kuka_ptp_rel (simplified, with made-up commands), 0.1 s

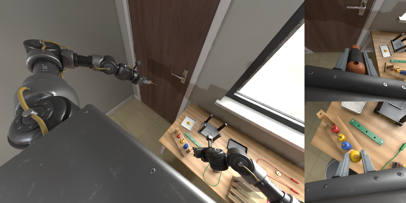R joints 38 29 -73 110 -57 -56 -80, 420 -93 156, 34 26 -90, 59 -81 0, 29. L joints 96 77 -119 116 -20 -19 -85, 552 415 383, 70 -25 -67, -34 -94 0, 32. Torso joints 940. Base. Camera 111 44 869, 50 36 -78, 59 -81 0

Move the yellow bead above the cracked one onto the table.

R: PTP_REL {A1 -1.95, A2 1.76, A3 -0.67, A4 -0.17, A5 5.83, A6 -1.25, A7 -2.13}
R: GRIP(24.4)
L: GRIP(0.0)
